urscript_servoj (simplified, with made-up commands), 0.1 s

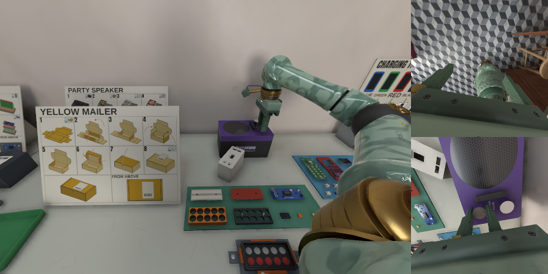R joints 115 91 -87 89 137 -130 -3, 413 -592 954, 1 0 -100, 75 -66 1, 27. L joints 64 137 -55 135 140 -87 63, 239 479 958, 1 0 -100, 57 -82 1, 110. Torso joints 208. Base. Head -44 34. Camera 189 -61 1259, 60 -58 -56, -69 -72 0
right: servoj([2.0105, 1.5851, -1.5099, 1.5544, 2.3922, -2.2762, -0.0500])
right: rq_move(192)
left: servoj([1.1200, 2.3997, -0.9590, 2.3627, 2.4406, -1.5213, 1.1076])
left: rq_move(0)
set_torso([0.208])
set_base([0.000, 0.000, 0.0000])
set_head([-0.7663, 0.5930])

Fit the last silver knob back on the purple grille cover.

right: servoj([1.9980, 1.5897, -1.5185, 1.5553, 2.3709, -2.2424, -0.0755])
right: rq_move(255)
left: servoj([1.1186, 2.3992, -0.9571, 2.3633, 2.4408, -1.5213, 1.1093])
set_base([0.000, 0.000, -0.0003])
